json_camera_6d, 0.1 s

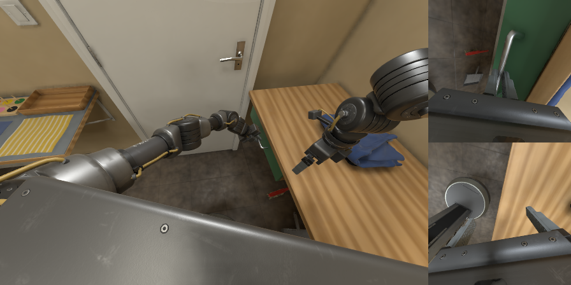R 310 60 466, 0 56 83, 84 -45 30, 110. L 255 -18 829, 71 32 63, 70 -48 -53, 12. Base. Head 12 56. Camera 1391, 0 -56 -83
{"right": {"position": [0.310, 0.060, 0.466], "rotation": [-0.542, -0.698, 0.468, 0.841, -0.451, 0.300], "gripper": 0.110}, "left": {"position": [0.255, -0.018, 0.829], "rotation": [-0.135, -0.816, 0.562, 0.695, -0.482, -0.533], "gripper": 0.012}, "base": [0.000, 0.000, 0.000], "head": [0.209, 0.979]}

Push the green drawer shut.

{"right": {"position": [0.310, 0.060, 0.466], "rotation": [-0.542, -0.698, 0.469, 0.840, -0.451, 0.300], "gripper": 0.110}, "left": {"position": [0.255, -0.018, 0.829], "rotation": [-0.135, -0.816, 0.562, 0.695, -0.482, -0.533], "gripper": 0.027}, "base": [0.000, 0.000, 0.000], "head": [0.211, 0.976]}
